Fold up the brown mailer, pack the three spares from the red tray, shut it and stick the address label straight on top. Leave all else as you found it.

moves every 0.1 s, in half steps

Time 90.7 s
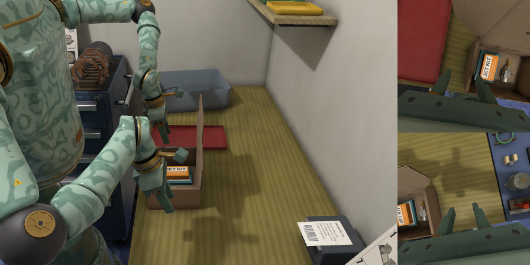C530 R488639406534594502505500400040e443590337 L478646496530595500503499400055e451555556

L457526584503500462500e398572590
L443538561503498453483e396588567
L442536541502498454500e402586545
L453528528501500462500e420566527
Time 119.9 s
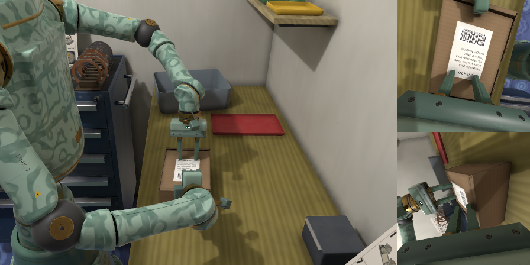C530 R497646439485537592499593462019e440610361 L497652471500598479400501502040e459569537

R501468425500500500521 L498476495
R499456415 L499470462
R498450408500500500516 L498480432
R499448406 L498502441
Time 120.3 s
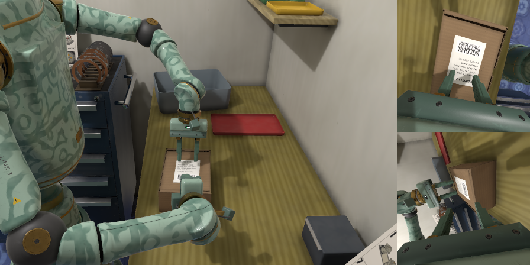C530 R497638423486538592499592462050e437605349 L497648464499598479400500502040e461567532

R498450408502498501509 L499518475
R499456424 L499526497
R499466444 L499526502
R498480468500500500500 L500516500
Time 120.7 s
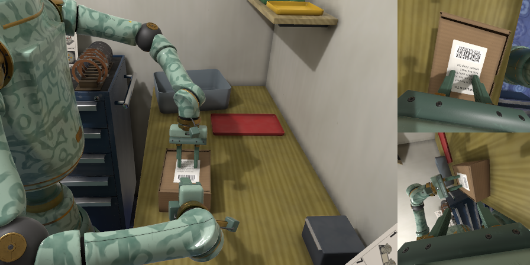C530 R496629406485537592500593463059e434598339 L497651461500598479400500502040e461570528

R500494487 L497510501
L499496502
L498480495
R499498502 L498472459
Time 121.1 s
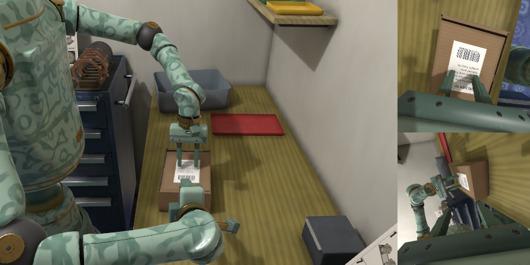C530 R496629405485537592499593462059e434598338 L497650461500598479400500502040e462569529

L498478428
L499500439
L500518473
L499526497e499510488
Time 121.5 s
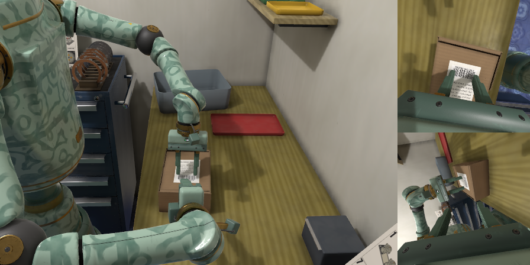C530 R496629405485537592499593463059e434598338 L497650450499598480400500502040e463570520

L497526501
L498516499
hold
hold
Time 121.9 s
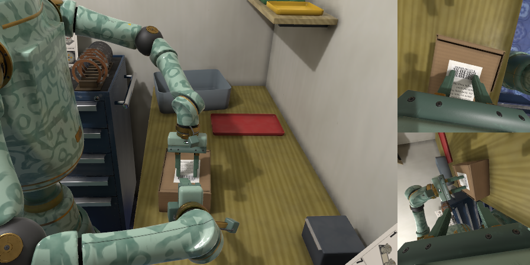C530 R496629405485537592499593462059e434598338 L497652450500598480400501502040e463570519

hold
L498484499
L498458504499502502506
L499434524
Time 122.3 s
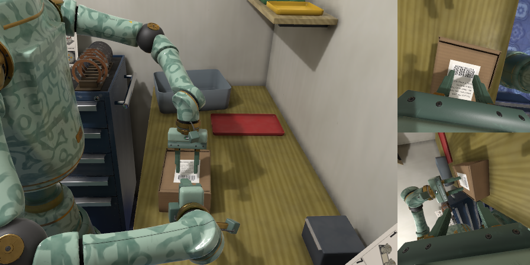C530 R496629405485537592499593463059e434598338 L497648450500598479400500502042e464568520

L499428551500500500514
L499438575
L500454591499500502509
L500462600
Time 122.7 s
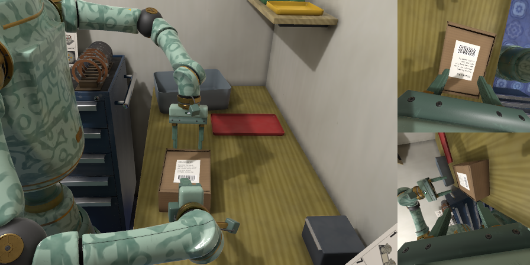C530 R496629405485537592499593463059e434598338 L497635464500598479400500502065e462559534

L500462600500500500510
L501462598
L500464596502500501505
L500470582
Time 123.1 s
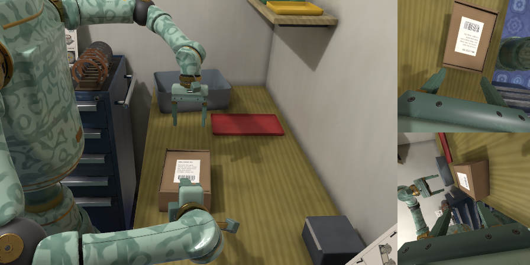C530 R496629405485537592499593463059e434598338 L497627487500598479400501502080e455553551

L500476564
L499486538
hold
hold
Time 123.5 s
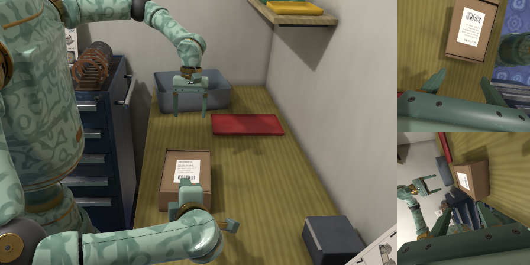C530 R496629405485537592499593462059e434598338 L498624493500598479400500502080e451551556

hold
hold
hold
L497498501
L496498500
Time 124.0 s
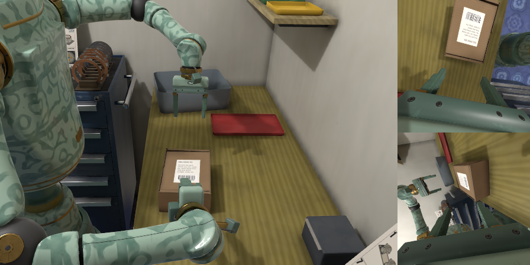C530 R496629405485537592499593462059e434598338 L497624493500598480400500502080e451551556

hold
hold
hold
hold
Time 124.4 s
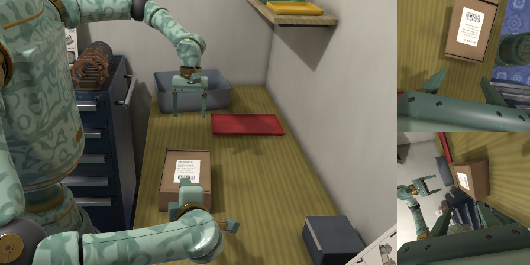C530 R496629405485537592499593462059e434598338 L497624493500598480400500502080e451551556

hold
hold
hold
hold
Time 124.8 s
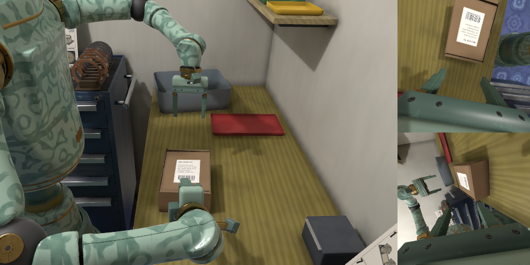C530 R496629405485537592499593462059e434598338 L497624493500598480400500502080e451551556

done
